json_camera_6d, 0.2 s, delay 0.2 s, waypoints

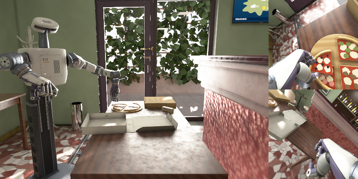R -413 50 849, 9 98 19, 99 -11 6, 28, tips 16 17 107, 16 77 108, 6 44 74, -9 40 66, -21 39 60. L -150 90 1628, 13 94 -31, 24 -33 -91, 34, tips 15 -22 124, 21 -71 125, 4 -71 125, -12 -69 121, -28 -73 109. Base. Camera 1282, -1 -98 -18
{"right": {"position": [-0.413, 0.050, 0.849], "rotation": [-0.082, -0.182, 0.980, 0.992, -0.106, 0.063], "gripper": 0.028, "thumb": [0.016, 0.017, 0.107], "index": [0.016, 0.077, 0.108], "middle": [0.006, 0.044, 0.074], "ring": [-0.009, 0.040, 0.066], "little": [-0.021, 0.039, 0.060]}, "left": {"position": [-0.150, 0.090, 1.628], "rotation": [0.962, -0.046, 0.270, 0.240, -0.329, -0.913], "gripper": 0.034, "thumb": [0.015, -0.022, 0.124], "index": [0.021, -0.071, 0.125], "middle": [0.004, -0.071, 0.125], "ring": [-0.012, -0.069, 0.121], "little": [-0.028, -0.073, 0.109]}, "base": [0.000, 0.000, 0.000]}

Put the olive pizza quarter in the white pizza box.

{"right": {"position": [-0.413, 0.051, 0.849], "rotation": [-0.082, -0.181, 0.980, 0.992, -0.106, 0.063], "gripper": 0.029, "thumb": [0.016, 0.016, 0.105], "index": [0.016, 0.077, 0.107], "middle": [0.006, 0.044, 0.074], "ring": [-0.010, 0.040, 0.066], "little": [-0.021, 0.039, 0.059]}, "left": {"position": [-0.143, 0.091, 1.667], "rotation": [0.922, -0.077, 0.380, 0.365, -0.152, -0.918], "gripper": 0.036, "thumb": [0.015, -0.021, 0.124], "index": [0.021, -0.072, 0.125], "middle": [0.004, -0.072, 0.125], "ring": [-0.013, -0.073, 0.122], "little": [-0.027, -0.075, 0.109]}, "base": [0.000, 0.000, 0.000]}
